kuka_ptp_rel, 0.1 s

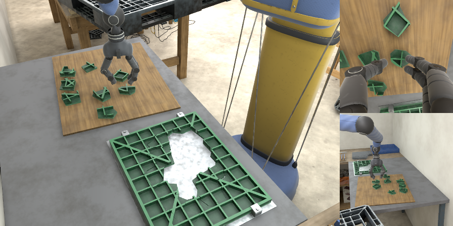R joints 84 61 -109 114 -69 -12 -3, 612 -402 71, 0 0 -100, -80 60 0, 44, tips 0 -34 177, 15 32 178, -15 32 178. Torso joints 874. Base. Camera 1216 430 754, -55 -52 -65, -68 73 0

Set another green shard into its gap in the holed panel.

PTP_REL {A1 -0.31, A2 -0.04, A3 0.00, A4 -0.16, A5 0.24, A6 -0.18, A7 -0.15}
GRIP(44.2)
SET_torso({t1 1.7})
